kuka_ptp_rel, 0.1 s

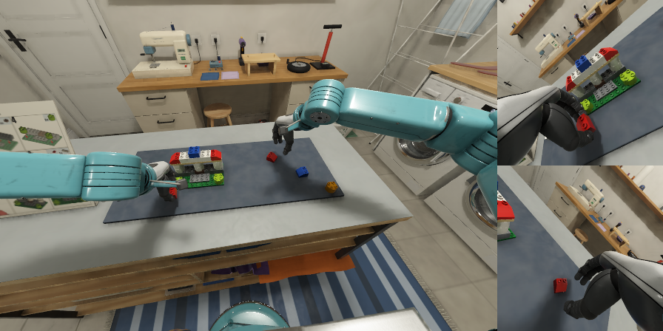R joints 96 45 -87 107 58 -69 57, 570 -169 960, 0 0 -100, 99 17 0, 42, tips 16 18 124, 23 75 125, 6 76 125. L joints 108 47 -109 134 49 -84 104, 451 176 927, 0 0 -100, -98 -18 0, 26, tips 16 -27 124, 24 -67 125, 7 -67 125. Torso joints 263. Base. Head -7 47. Camera 165 -10 1317, 68 -8 -73, -12 -99 0

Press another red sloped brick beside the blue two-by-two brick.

R: PTP_REL {A1 0.01, A2 0.03, A3 0.01, A4 0.05, A5 -0.01, A6 -0.02, A7 0.02}
R: GRIP(42.2)
L: PTP_REL {A1 1.46, A2 -0.60, A3 1.74, A4 -2.91, A5 2.94, A6 1.11, A7 -3.93}
L: GRIP(10.9)
